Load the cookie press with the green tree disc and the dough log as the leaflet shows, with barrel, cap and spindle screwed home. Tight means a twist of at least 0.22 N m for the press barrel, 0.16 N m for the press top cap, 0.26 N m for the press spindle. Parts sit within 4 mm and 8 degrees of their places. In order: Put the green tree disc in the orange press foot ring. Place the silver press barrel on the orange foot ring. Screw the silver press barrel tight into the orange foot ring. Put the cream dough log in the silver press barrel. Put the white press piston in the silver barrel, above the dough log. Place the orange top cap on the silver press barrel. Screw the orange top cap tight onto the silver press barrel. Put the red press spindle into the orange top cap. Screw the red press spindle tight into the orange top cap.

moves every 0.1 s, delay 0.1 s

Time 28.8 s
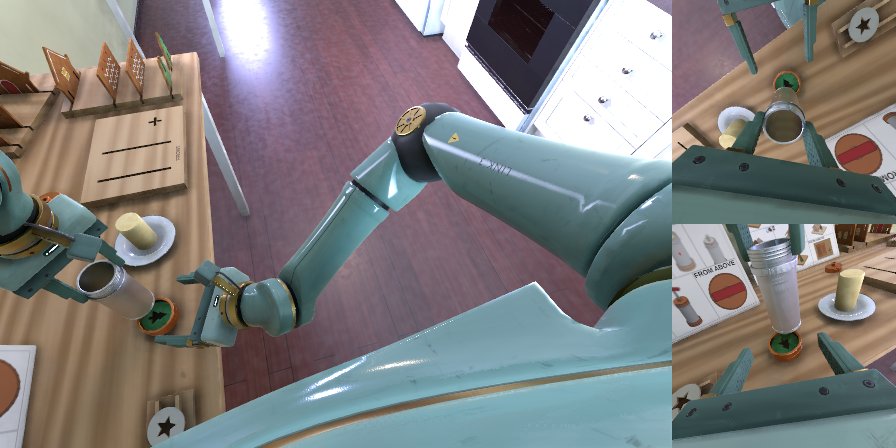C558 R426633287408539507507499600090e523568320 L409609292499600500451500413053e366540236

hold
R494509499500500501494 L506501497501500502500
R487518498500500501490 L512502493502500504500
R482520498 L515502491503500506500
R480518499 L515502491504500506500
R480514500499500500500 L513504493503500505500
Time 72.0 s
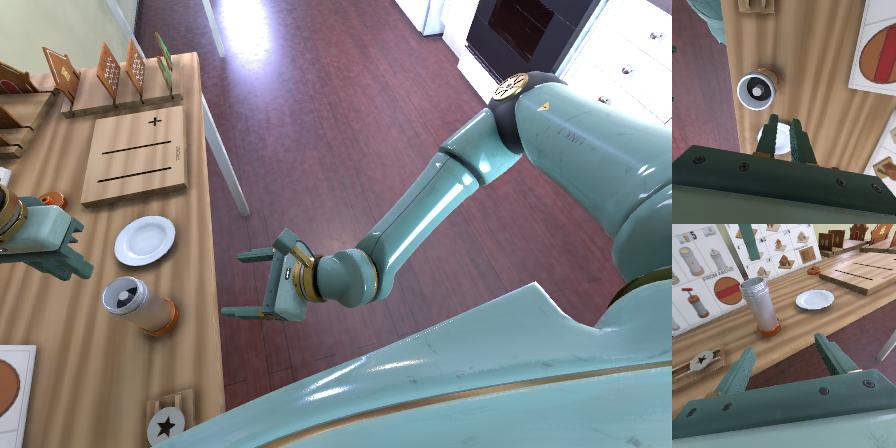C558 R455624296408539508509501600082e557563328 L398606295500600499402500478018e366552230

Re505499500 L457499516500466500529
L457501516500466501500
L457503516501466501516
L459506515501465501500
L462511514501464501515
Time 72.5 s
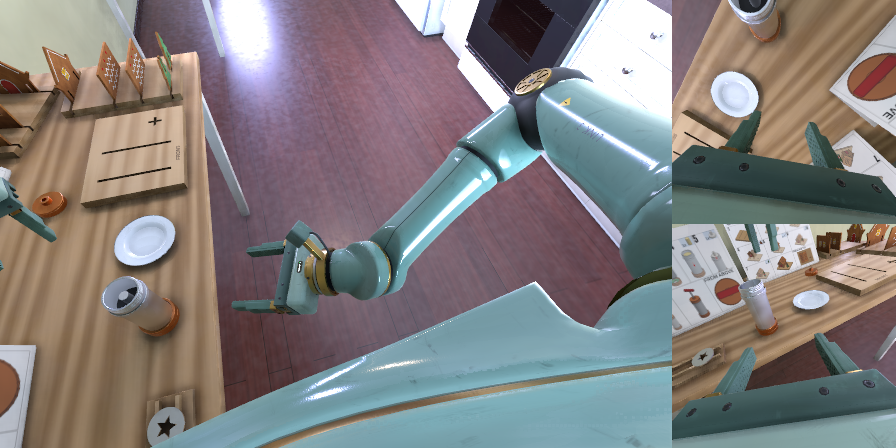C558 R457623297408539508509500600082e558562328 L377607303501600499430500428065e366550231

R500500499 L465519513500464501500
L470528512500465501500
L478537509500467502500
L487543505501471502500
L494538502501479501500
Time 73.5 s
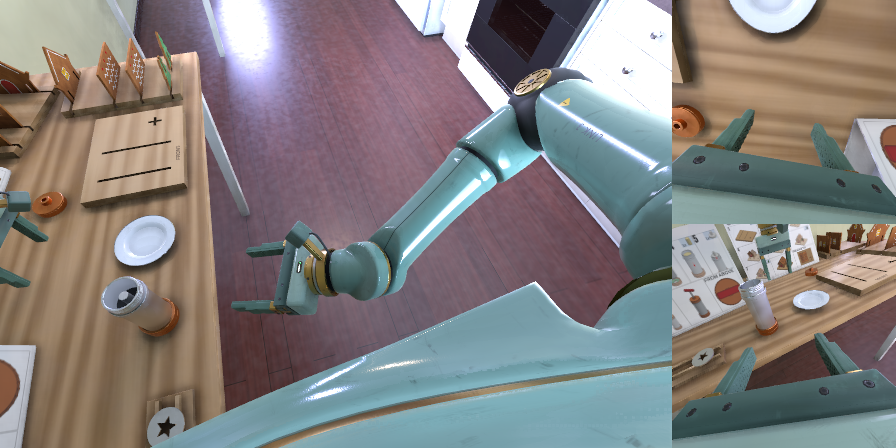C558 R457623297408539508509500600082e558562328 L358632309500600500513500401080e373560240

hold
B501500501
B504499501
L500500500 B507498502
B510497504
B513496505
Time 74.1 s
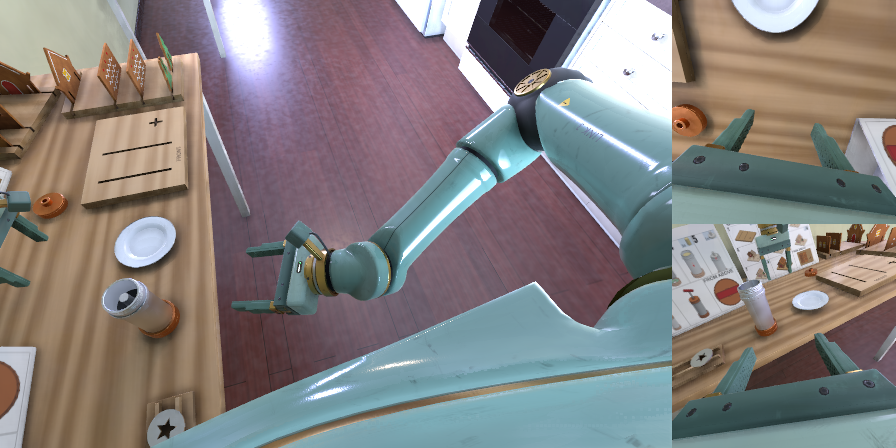C558 R457623297408539508509500600082e558562328 L358632310500600500513500401080e373560241

B515495505
B518495506
B520494507
B522493508
B524493509
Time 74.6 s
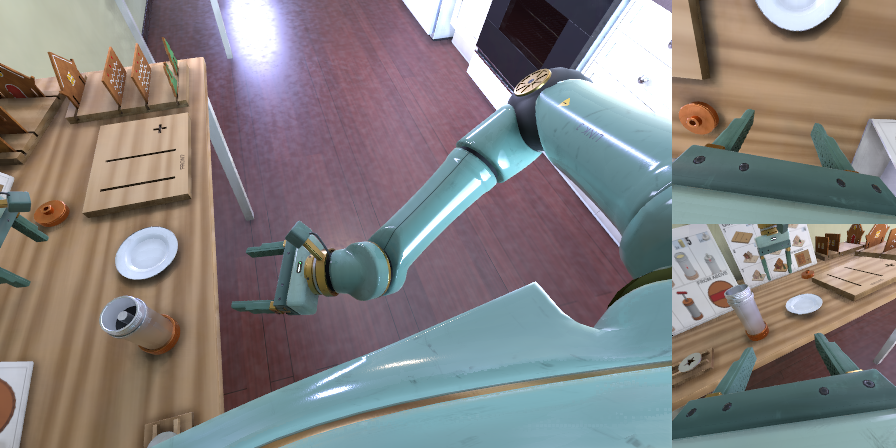C558 R457623297408539508509500600082e558562328 L358632310500600500513500401080e373560241

B525493509
B527493509
B528492510
B528491510
B529492510
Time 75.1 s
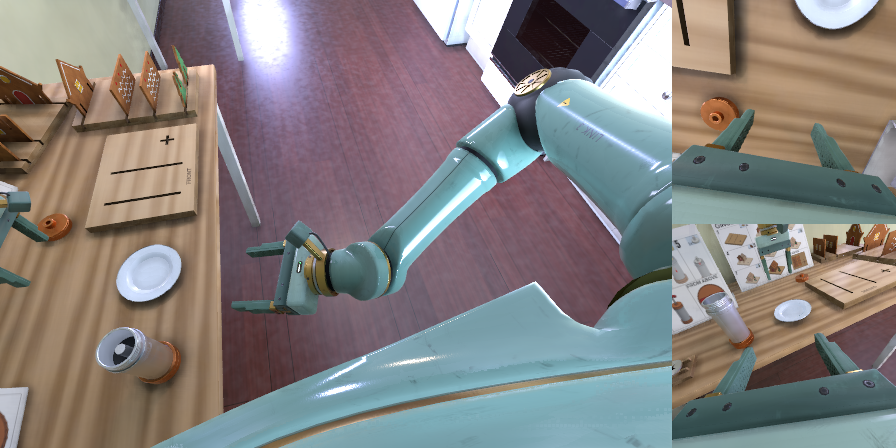C558 R457623297408539508509500600082e558562329 L358632310500600500513500401080e373560242

B529492510
B529492510
B528492510
B527492510
B527492509
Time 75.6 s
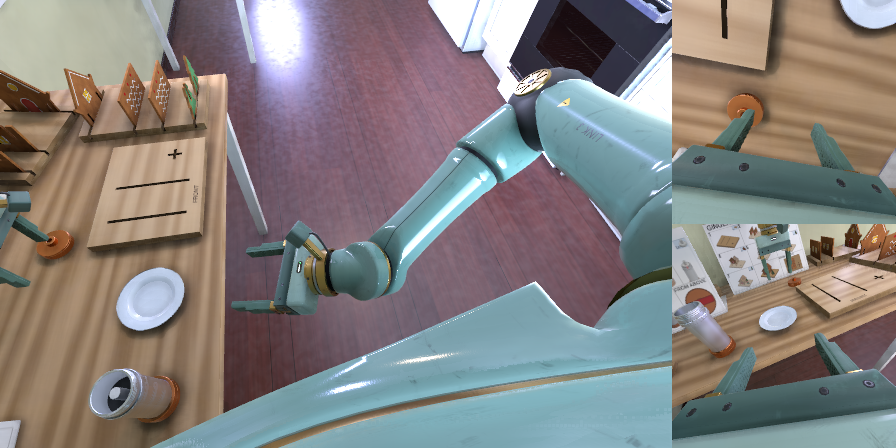C558 R457623297408539508509501600082e558562327 L358632310500600500513500401080e373560240

B525493509
B523493508
B521493507
B519494507
B517495506
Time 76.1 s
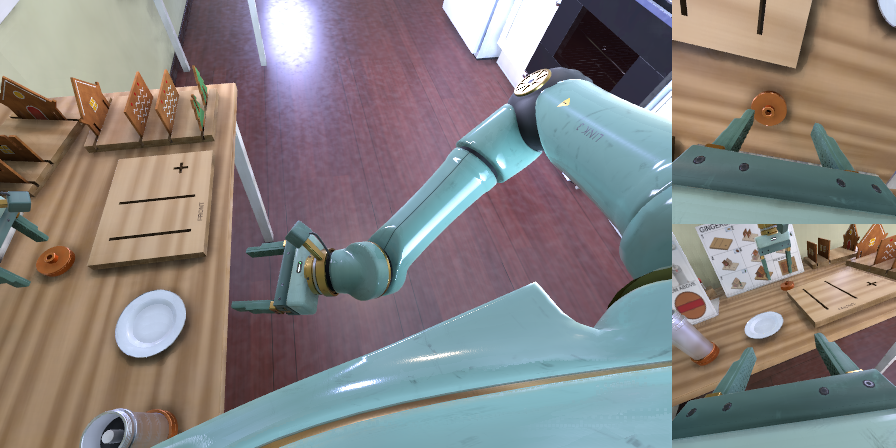C558 R457623297408539508509500600082e558562327 L358632310500600500513500401080e373560240

B515496505
B512497504
B509498503
B506498502
hold
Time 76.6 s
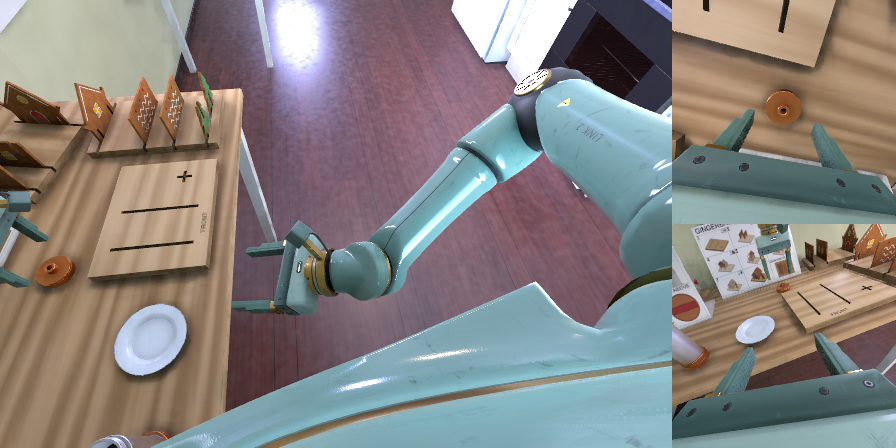C558 R457623297408539508509501600082e558562327 L358632309500600500513500401080e373560240

hold
hold
hold
hold
L501509499
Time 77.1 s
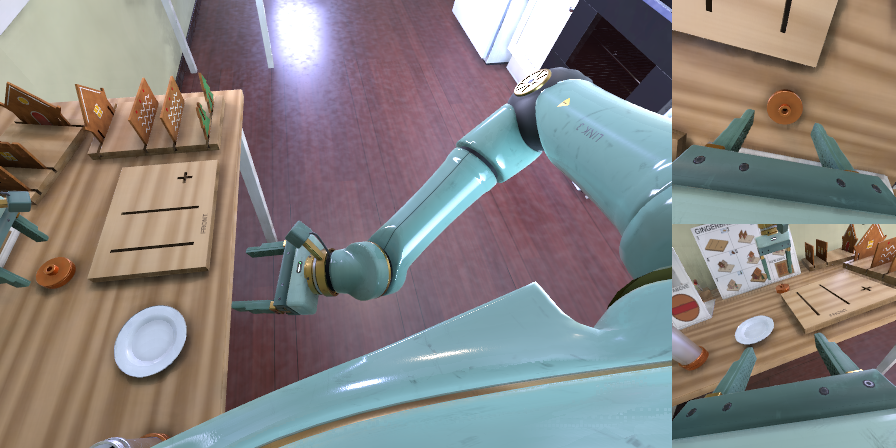C558 R457623297408539508509500600082e558562328 L358632310500600500513500401080e373560241

L502519499
L502523499
L502521499
L501519499
L501516500
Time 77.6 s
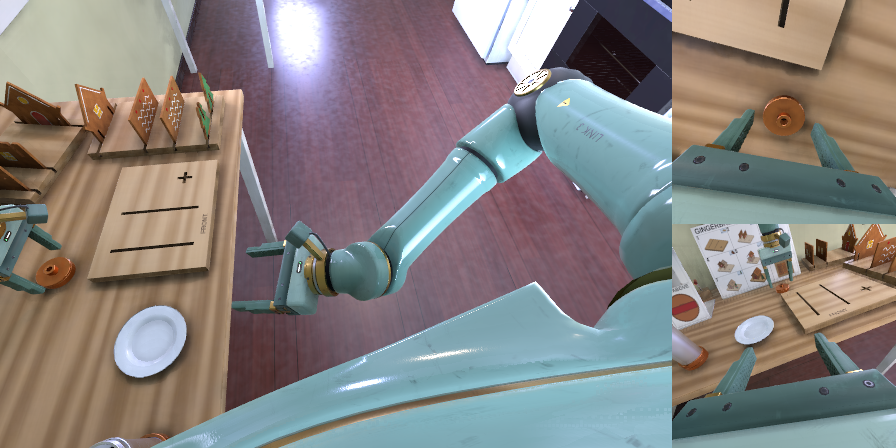C558 R457623297408539508509500600082e558562327 L358641309500600500513500401080e375564242

L500509500
hold
hold
L501499499500500500472
hold
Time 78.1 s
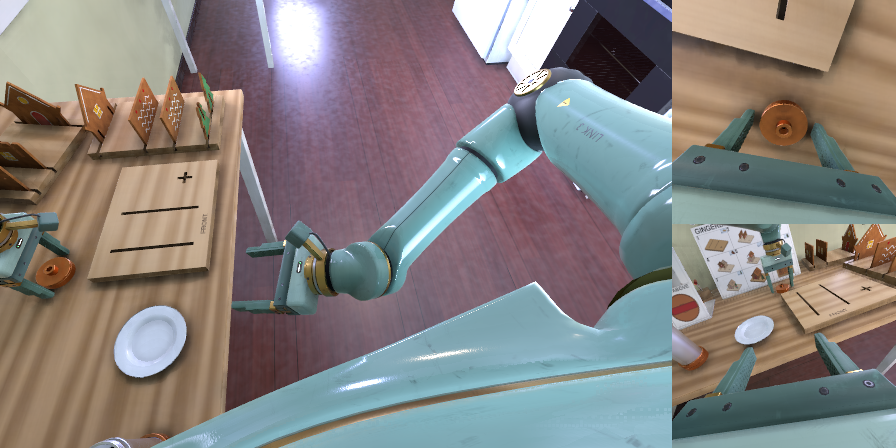C558 R457623297408539508509500600082e558562328 L359645309500600500513500401080e377566243

L500500500
hold
hold
hold
hold
R501491497500498500505 L500486500500501500500
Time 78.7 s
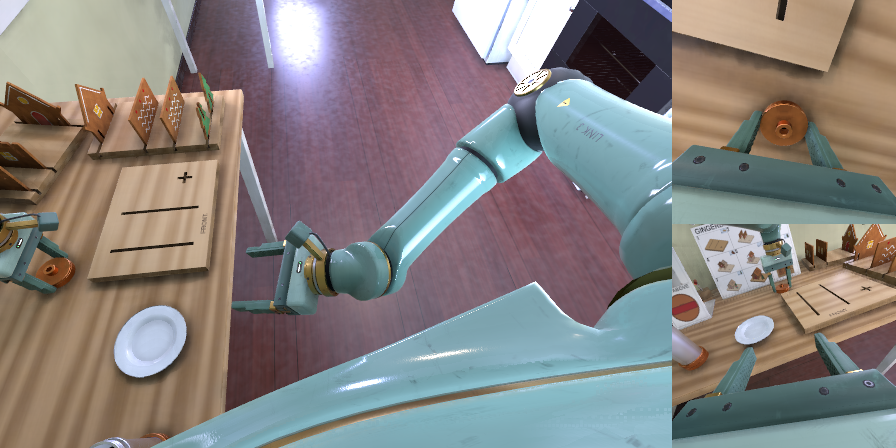C558 R457623297408539508509500600082e558562328 L359645309500600500513500401060e377566243

R501482494500496500506 L500471500500502500500
R501474491500494500500 L500456499500504500500
R501470489501493500500 L501446499500507500500
R501473491501494500500 L501441500499508500500
R501481494500496500500 L503441500499509499500
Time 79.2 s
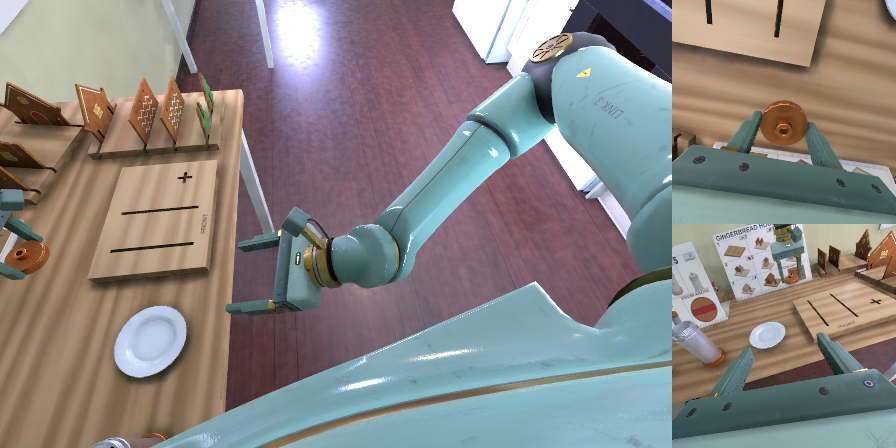C558 R458610293408539499499500600088e559552331 L359622309499600500503500400060e370556238

R500490496500498500505 L513445499499512499500
R500496498500499500500 L524452496500514499500
R500499499500500500497 L538466494500516499500
R500500500500500500500 L549481492499517499500
L554492491499517500500
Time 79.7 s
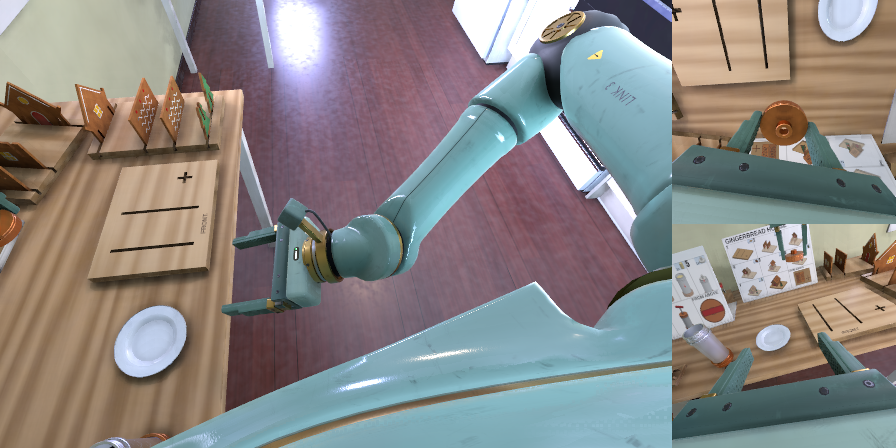C558 R458608292408539497497500600090e559549331 L371601308500600501480501402060e367548235

L556497492499516499500
R501499500 L557499492499516499500
L558499491500517499500
L558499491500517499500
L557500491499516499500
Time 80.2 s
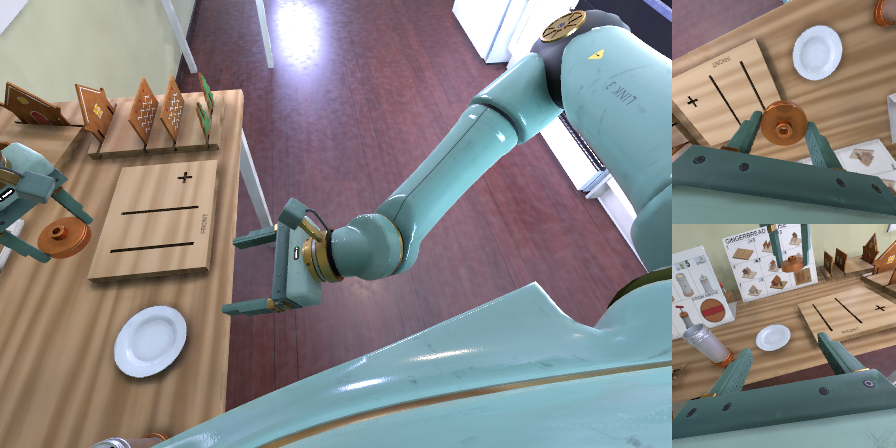C558 R458608292408539497497500600090e559549331 L404600303500600500448500414060e369548239

L557500492499516499500
R500500500 L557500491500516499500
L556499491500516500500
L553499492500515500500
L543499493500512499500
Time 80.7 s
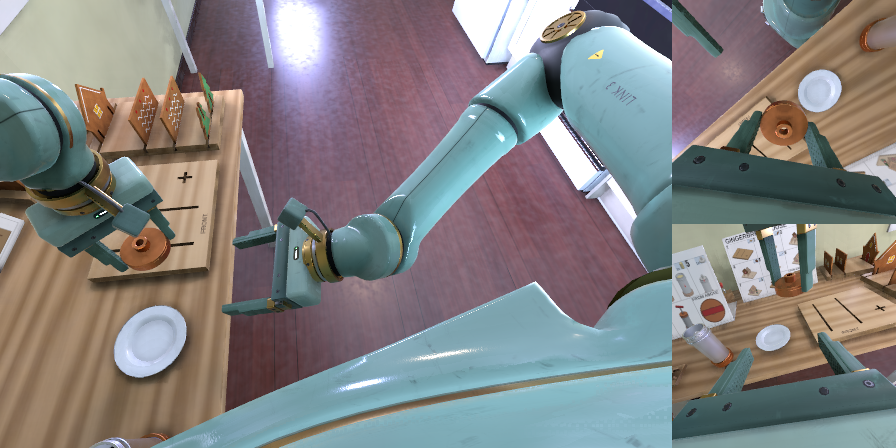C558 R458608292408539497497500600090e559549331 L431600299499600500427500431060e375548251

L530499495500509499500
L515500497
hold
hold
L500499500500501500500
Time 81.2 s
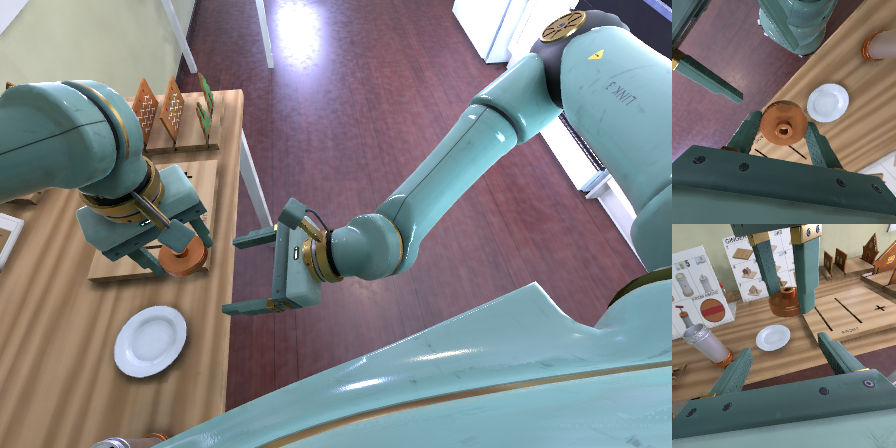C558 R458608292408539497497500600090e559549331 L442600297500600500421500439060e381548259

hold
L500499500500500500500
hold
hold
hold
L500500500
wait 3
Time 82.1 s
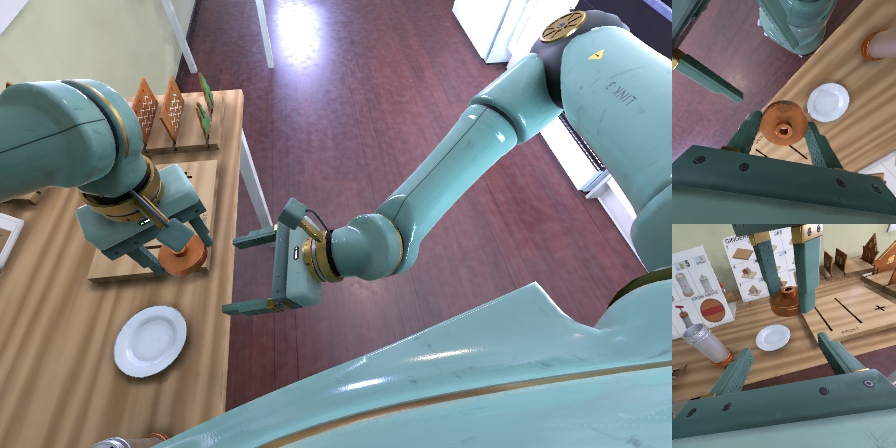C558 R458608292408539497497500600090e559549331 L442600298500600500420500440060e381548259

B498501503
B491506510
B481512521
B472517531
B465521538
B460524543
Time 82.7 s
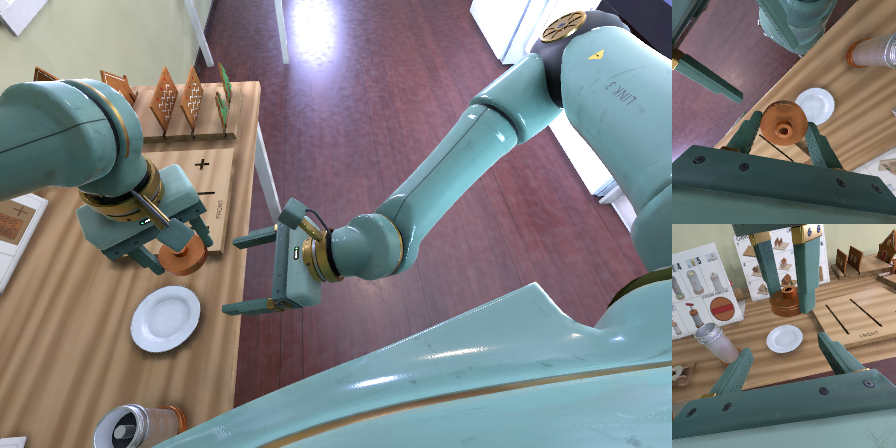C558 R458608292408539497496500600090e559549330 L442600298500600499420500440060e381548258

B459524545
B460524544
B464522540
B470518533
L501500501 B478513524
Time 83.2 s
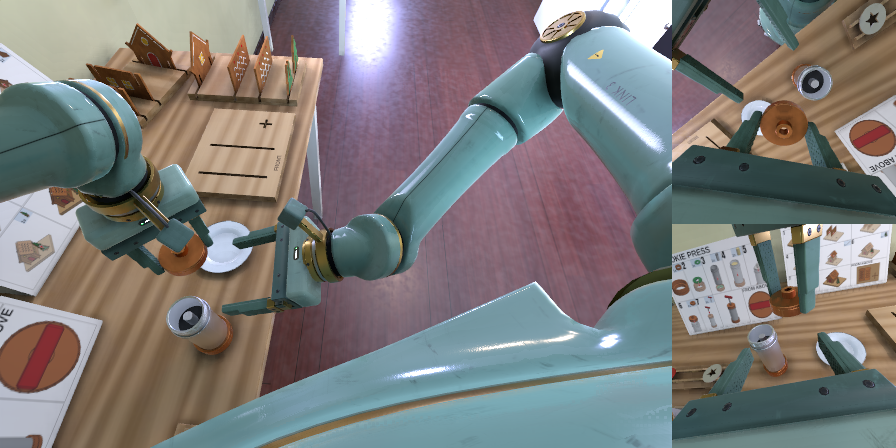C558 R458608292408539497497500600090e559549332 L442600298500600500420500440060e381548259

B489507512
hold
hold
hold
hold
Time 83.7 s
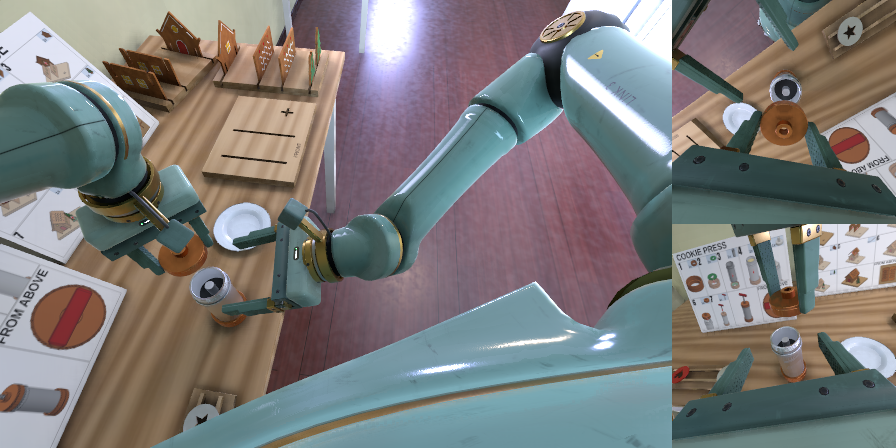C558 R458608292408539497497500600090e559549331 L442600297500600500420500440060e381548258

hold
hold
R500502501 L500501501
R500513501 L500507501
R500527501 L501514501
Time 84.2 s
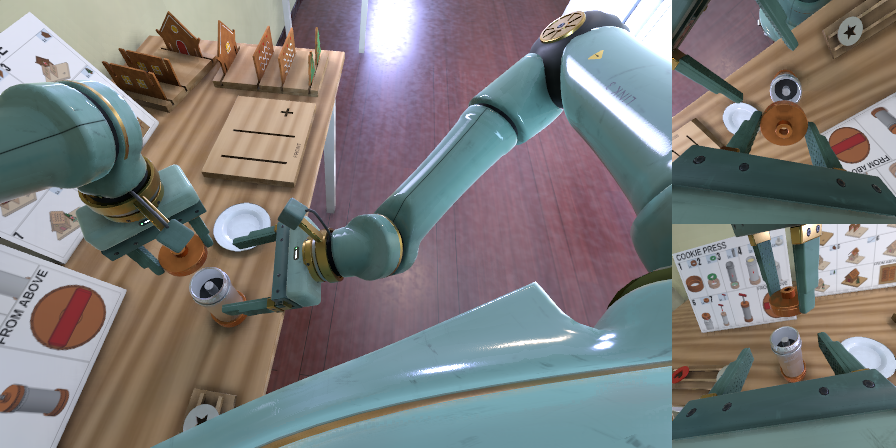C558 R458609292408539497497500600090e559551331 L442601298500600500420500440060e381549258

R500541501 L501516500
R500549501 L500515500
R501543500 L500509500
R501531499e498521491
R501516499
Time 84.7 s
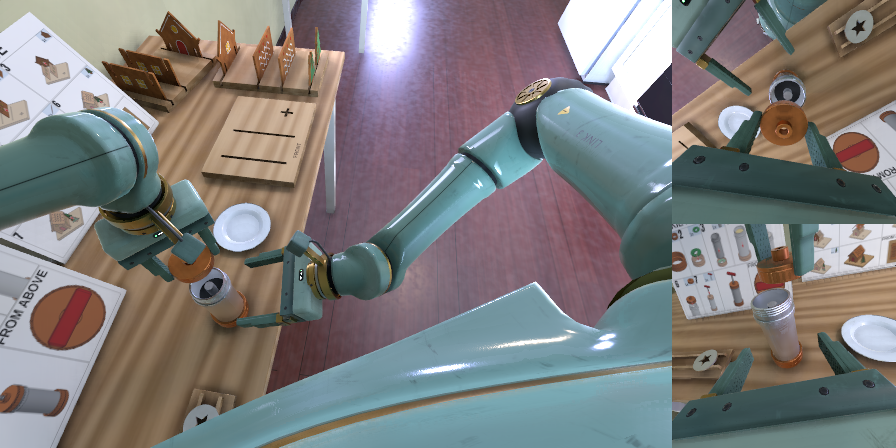C558 R458629293408539497496500600090e559566326 L442607298500600500420500440060e382553258

hold
hold
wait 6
R500499499 L500500499
hold
hold
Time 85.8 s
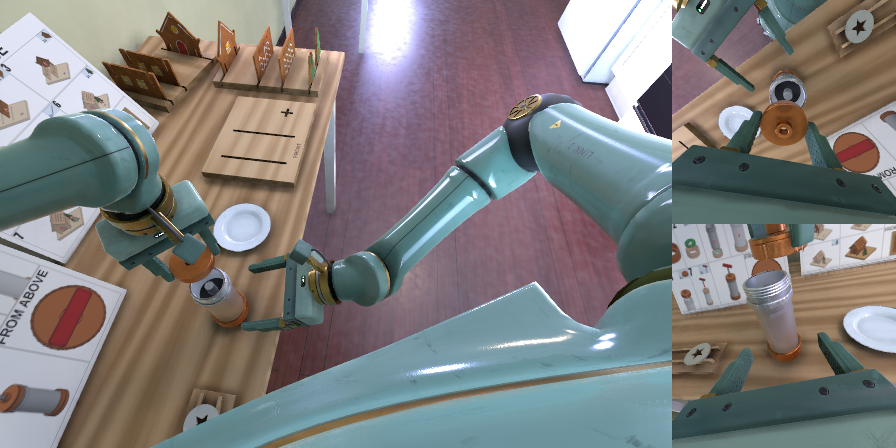C558 R458633293408539497497500600090e559569325 L442608298500600500420500440060e382553258

L500499499
hold
R498501500500500500494 L501500499499500500500
R492508498 L505501494496500497500
R486516497500500500496 L509503489492500494500
R481519497 L509505488491500493500
R479518497 L508506490492500494500
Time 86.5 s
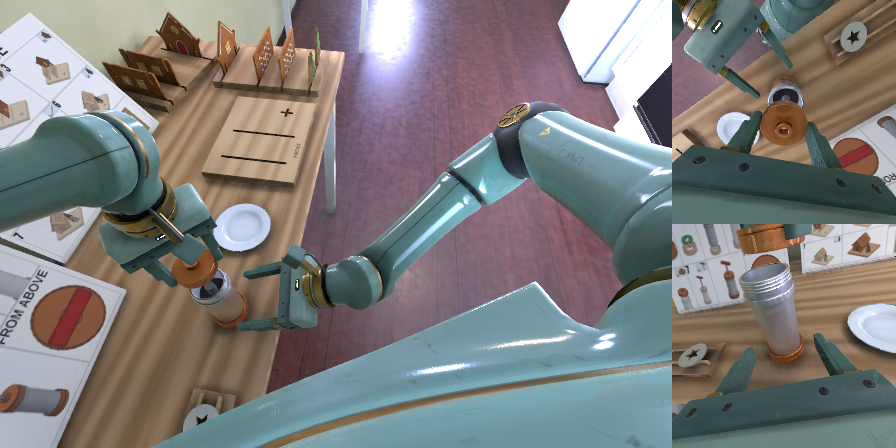C558 R454637292408539497496500600080e555572323 L444608296504600494420500440060e382554258

R479514499 L504506494
R482510499 L502505497
R489505499 L502503498
L502501498
L502500498
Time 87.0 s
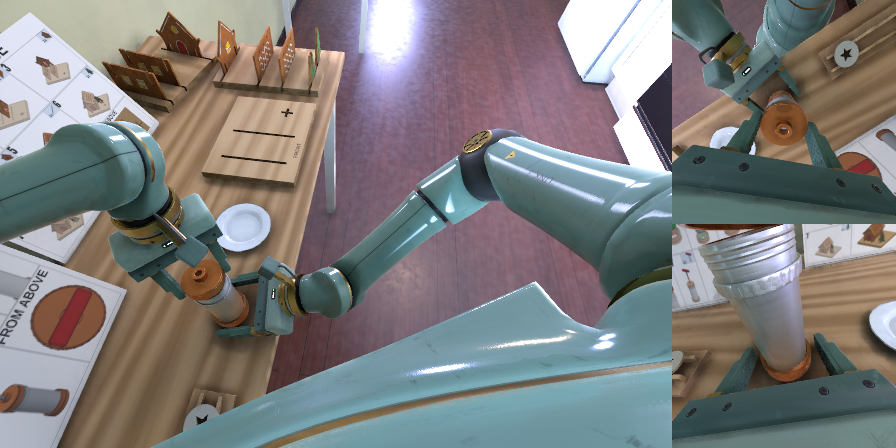C558 R445644291408539497496500600080e546578320 L447611293510599487420500440060e383557257

L502500497502500501500
L502501497505500503500
L501502498507500505500e501504500
L501502499508500506500
L501503499507500506500
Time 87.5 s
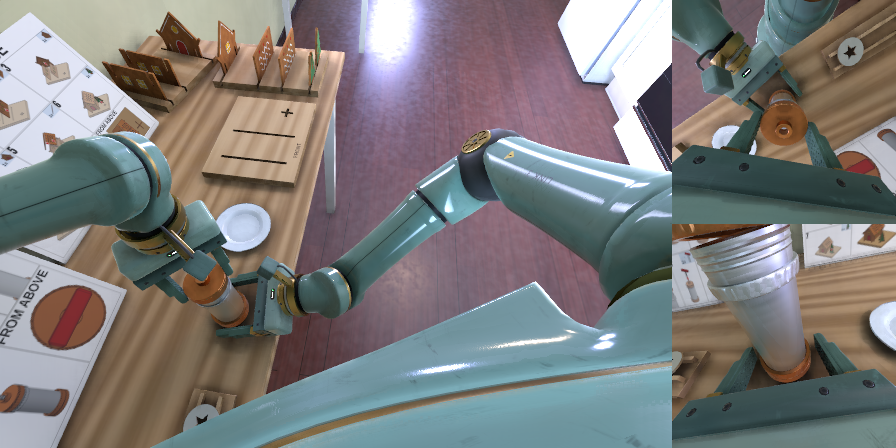C558 R445644291408539497496500600080e546578320 L447612292505600493420500440060e383557257

R500499500 L500502500504500504500
L499501501
L498500502
hold
hold
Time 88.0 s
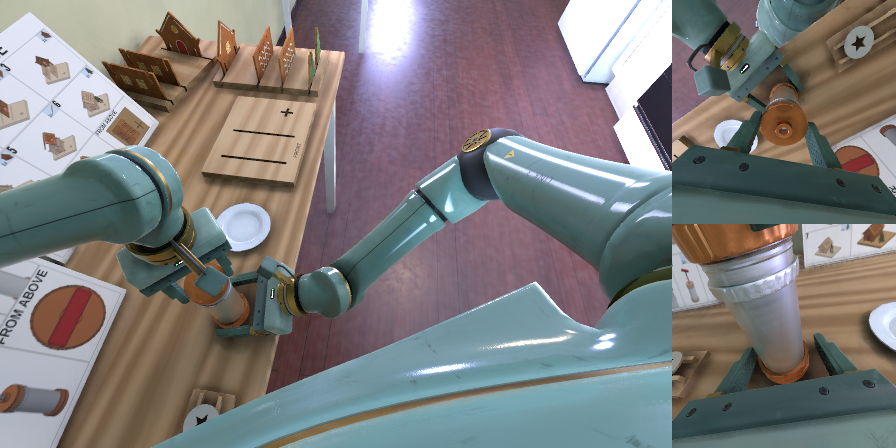C558 R445643291408539497496500600080e546578320 L447613292500600500420500440060e383557258

hold
R501500499
R502500498500500500475
R502500498
hold
hold
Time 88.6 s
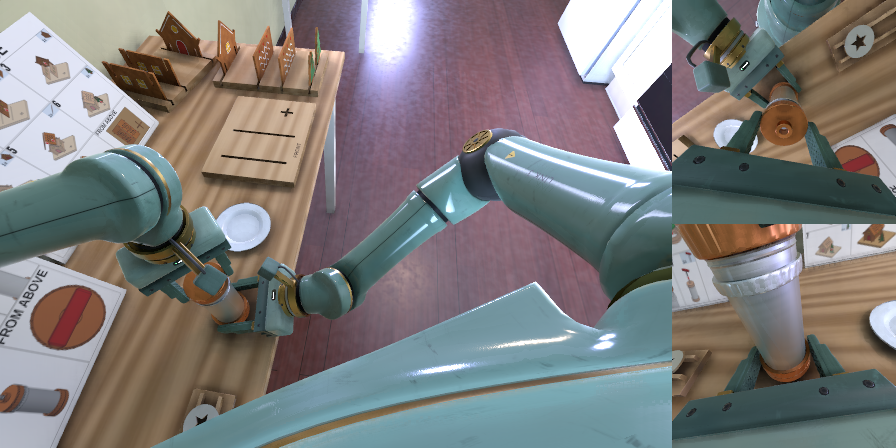C558 R445643291408539497497500600063e547578320 L447613292500600500420500440060e383557258

L500500499501502500500
L500500499501511500500
R501499499500500500490 L500501500500522500500
L500501500499537500500
L500502500500548501500e503512497
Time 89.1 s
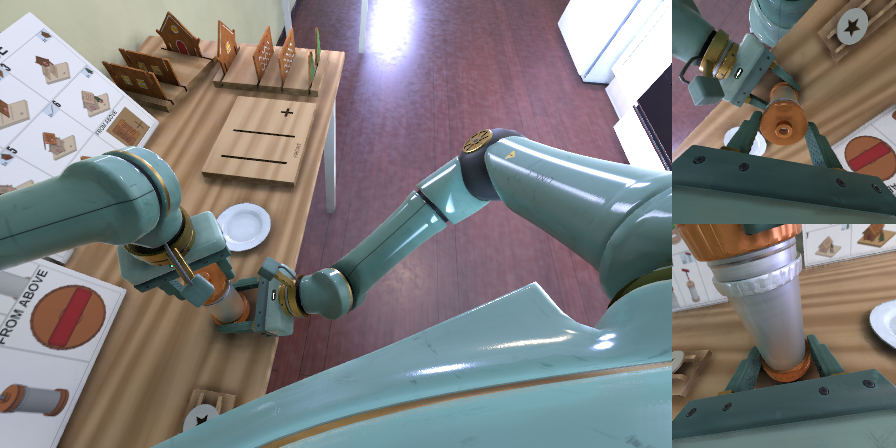C558 R445643291408539497497500600063e547578320 L447613292500600500405500469060e383559257

L500502499500553501500
L500502499500554501500
L499502500500554501500e504513497
L499502500500555501500
L499502500500555501500
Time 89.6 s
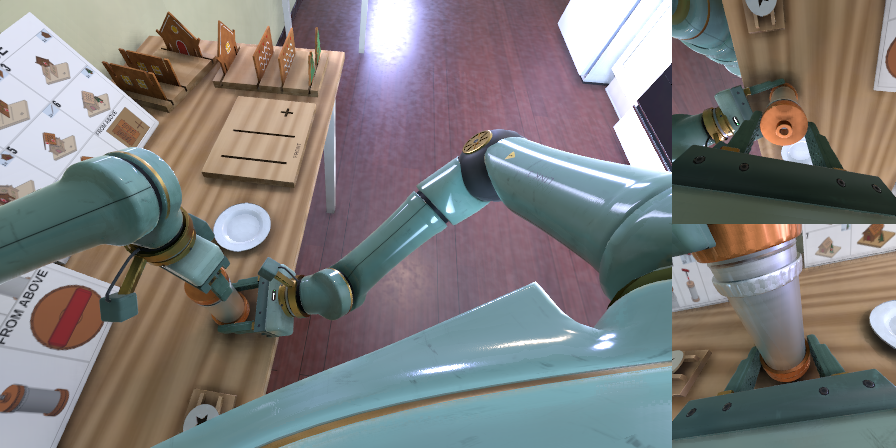C558 R445643291408539497497500600063e547578320 L447613292501600500417500556060e384564255

L499502500500555501500e505513497
L499502500500555501500
L500502500501554501500
L500502500501554501500e506514495
L500502500500555501500
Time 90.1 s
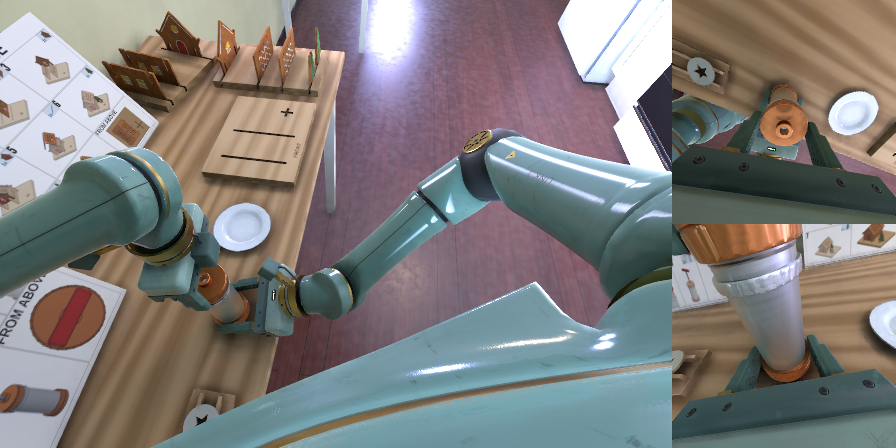C558 R445643291408539497497500600063e547578320 L447613292500600500504500600060e386570254

L500502500500555501500
L500502500500555500500e507516494
L499502499500555500500
L499502499500555501500
L500502499500554501500
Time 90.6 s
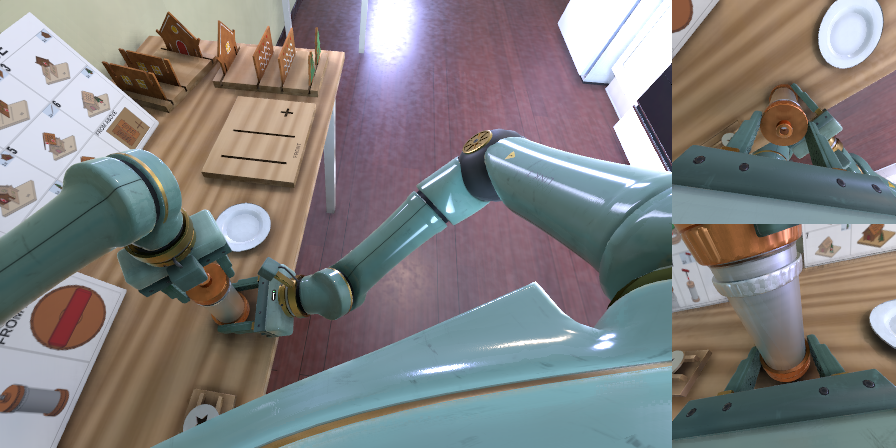C558 R445644291408539497497500600063e547578320 L447614292501600501588499548060e389577251

L500502500499554501500e504505499
L499502500499555501500e501501501
L499502500500555501500e499499501
L499502500501554501500
L499502500501554501500e500500499
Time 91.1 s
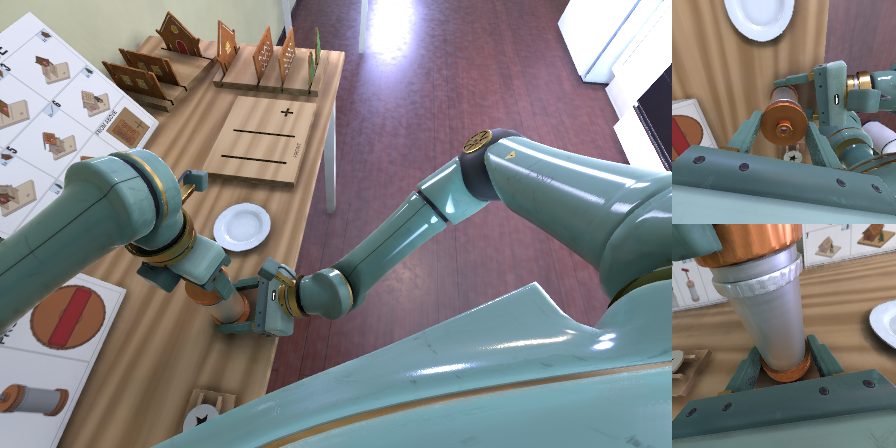C558 R445643291408539497497500600063e547578320 L447614292501600500587499450060e391579251

L499502500501554501500
L499502500500553501500e500500500
L499502500500543501500
L499502500501528501514
L499500500501505501512
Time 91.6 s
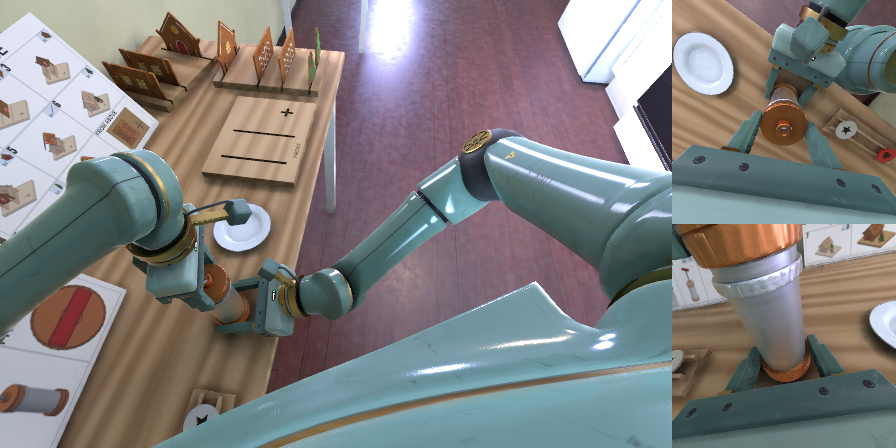C558 R445644291408539497497500600063e546578320 L447614292501600500516500401060e391580251

L499499500500483501500
R500499500 L500498500500464500500
L500499500501452500500e494489504
L500499500501446500500
L500499500500445500500
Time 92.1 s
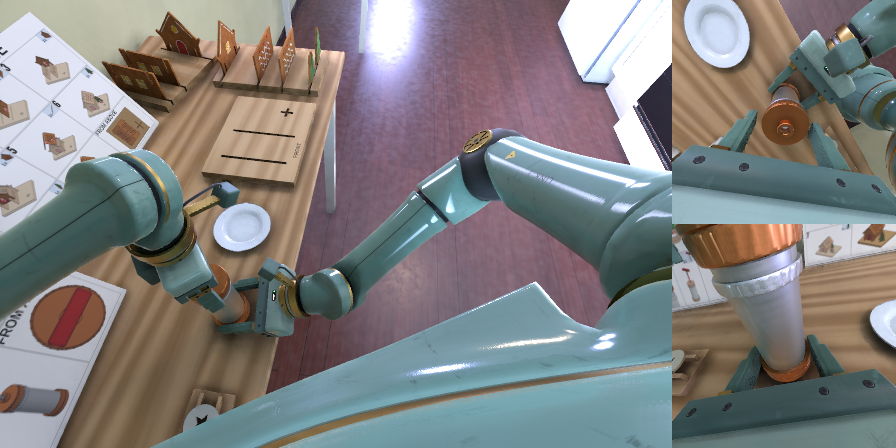C558 R445643291408539497497500600063e547578320 L447614292500600501563501423072e389576252

L500500499500445500500e495488504
L500500499500445500500
L501500499500445500500
L501499500500446500500e497490503
L500499500500445500500
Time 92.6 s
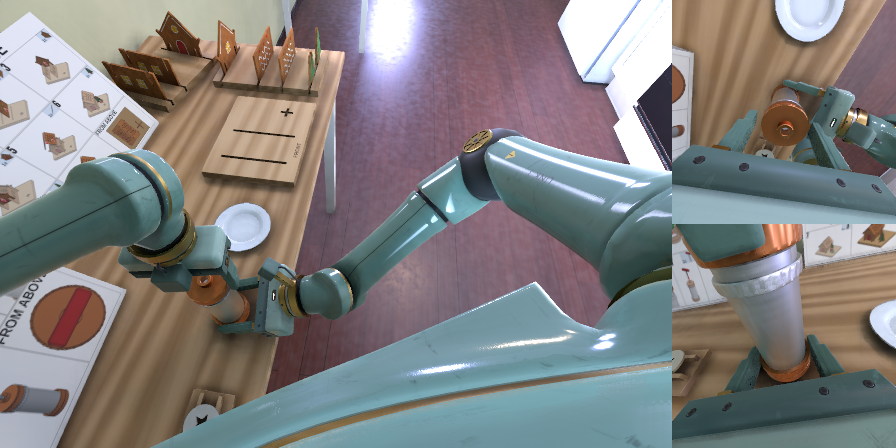C558 R445643291408539497497500600063e547578320 L447614292499600500599501515072e386569254

L500500500500445500500
L500500499500445500500
L500499500501445500500e497491503
L500499500501445500500
L500500499500445500500
